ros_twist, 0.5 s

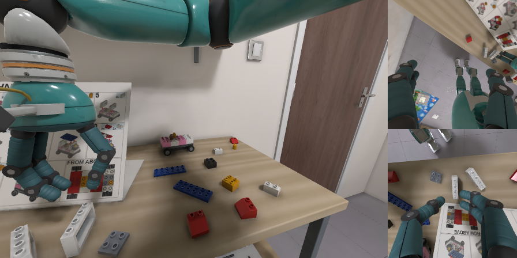R 423 -64 103, -1 0 -100, 51 86 -1, 28, tips 0 -23 145, 12 22 147, -12 22 147. L 457 221 341, 0 0 -100, 0 -100 0, 126, tips 0 75 145, 12 -74 147, -12 -74 147. Base. Head -46 15. Camera 171 -66 237, 67 -69 -26, -72 -70 0

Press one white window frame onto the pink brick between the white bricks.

right_twist: {linear: {x: -0.001, y: 0.013, z: -0.022}, angular: {x: 0.00, y: 0.00, z: 0.03}}
right_gripper: {position: 0.028}
right_thumb: {thumb_x: 0.000, thumb_y: 0.000, thumb_z: 0.000}
right_index: {index_x: 0.000, index_y: 0.000, index_z: 0.000}
right_middle: {middle_x: 0.000, middle_y: 0.000, middle_z: 0.000}
left_twist: {linear: {x: 0.000, y: 0.000, z: 0.000}, angular: {x: 0.00, y: 0.00, z: 0.00}}
left_gripper: {position: 0.126}
left_thumb: {thumb_x: 0.000, thumb_y: 0.000, thumb_z: 0.000}
left_index: {index_x: 0.000, index_y: 0.000, index_z: 0.000}
left_middle: {middle_x: 0.000, middle_y: 0.000, middle_z: 0.000}
cmd_vel: {linear: {x: 0.000, y: 0.000}, angular: {z: 0.000}}
head: {pan: 0.00, tilt: 0.00}
